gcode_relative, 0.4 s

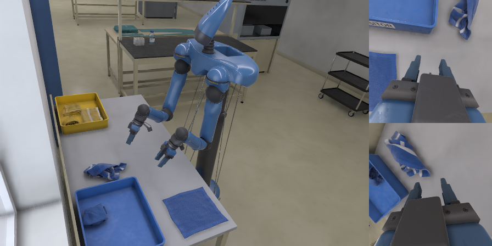R 544 40 985, 42 7 -91, -50 -81 -30, 52. L 447 293 989, 53 -9 -85, -10 -99 5, 50. Base. Camera 968 1386 2045, -44 -72 -54, -88 45 11

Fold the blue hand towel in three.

T2 G91 G1 X0.0 Y0.3 Z-0.1
M100 (base) -0.8 50.7 0.1
